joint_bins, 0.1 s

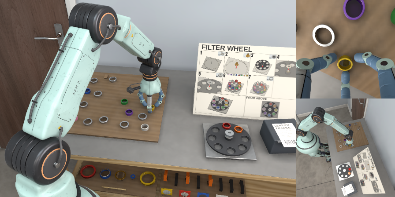R joints 29 38 93 5 43 -30, 457 -262 25, -1 0 -100, 100 -5 -1, 40, tips 0 -28 147, 24 14 146, -24 14 147. Torso joints 281. Base. Camera -483 -313 829, 78 5 -63, 5 -100 -2

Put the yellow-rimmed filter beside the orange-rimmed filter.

128 128 128 128 128 128 68 128 130 128 126 127 128 130 127 128 128 128 128 128
